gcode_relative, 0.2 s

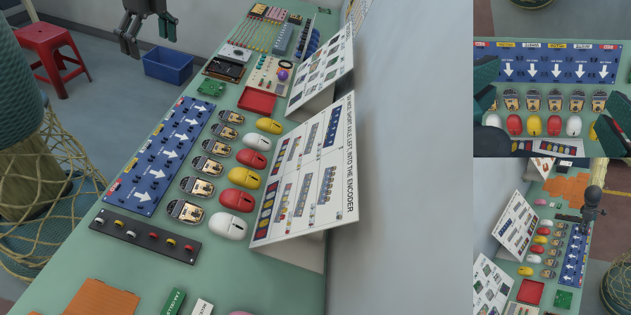R 444 304 310, 0 0 -100, 0 100 0, 112. Camera 917 -127 632, -26 61 -75, 84 53 13

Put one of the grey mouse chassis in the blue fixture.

G91 G1 X-7.2 Y10.3 Z-0.1 A0.0 B0.0 C1.4 S111.9
